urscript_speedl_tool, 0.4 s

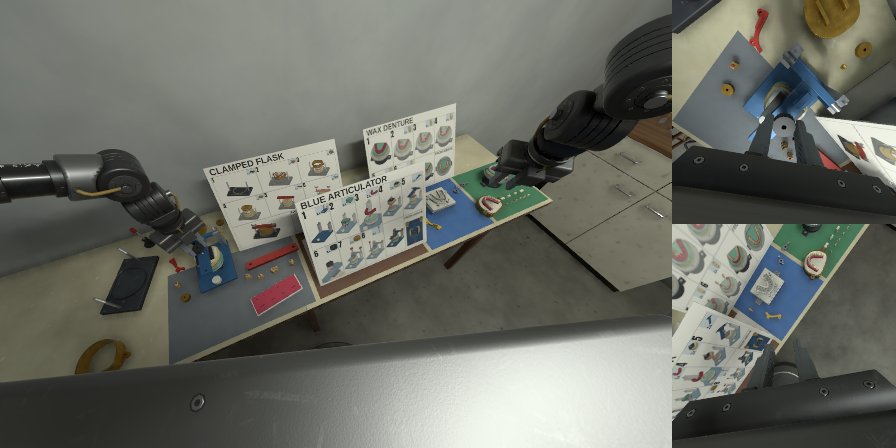R 394 383 381, 11 94 33, 95 0 -32, 26. L -414 590 318, -1 100 0, 55 0 84, 29. Base. Camera 725, 0 83 56, 100 0 0

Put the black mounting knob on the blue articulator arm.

speedl(in_tool([0.000, 0.000, 0.000, 0.00, 0.00, 0.00]), a=5) # right
rq_move(194) # right
speedl(in_tool([0.000, -0.003, 0.039, -0.01, -0.02, -0.02]), a=5) # left
rq_move(202) # left
set_base([0.000, 0.000, 0.000])
